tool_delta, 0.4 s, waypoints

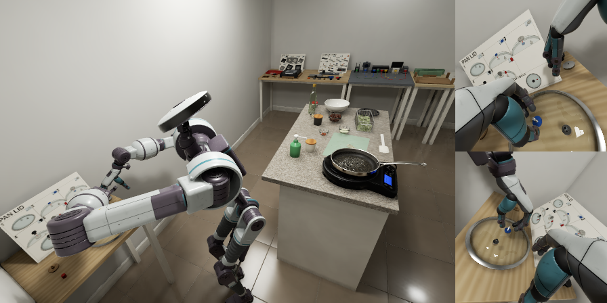R -797 903 1030, 0 100 1, -78 1 -63, 119, tips 21 -14 152, 30 130 154, 6 130 154. L -821 936 851, 0 100 0, 97 0 -25, 31, tips 22 -33 153, 33 -86 154, 9 -83 154. Base. Camera 1861, -5 54 84, 100 10 0

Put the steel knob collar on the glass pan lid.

R500500501t500500500i500500500m500500500 L501501477500500500504t499502501i500501501m500497500 B500500500
